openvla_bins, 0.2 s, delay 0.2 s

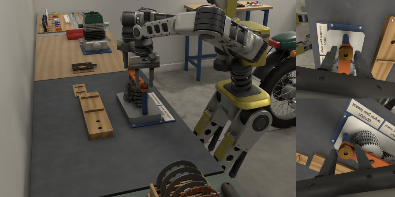R -76 -142 1461, 1 91 42, 85 21 -49, 40. L -14 -55 1273, 1 91 42, -99 7 -12, 40. Base. Camera 648, -1 -91 -42

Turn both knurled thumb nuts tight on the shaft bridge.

128 128 128 128 127 128 13 128 128 128 128 127 128 6 128 128 128
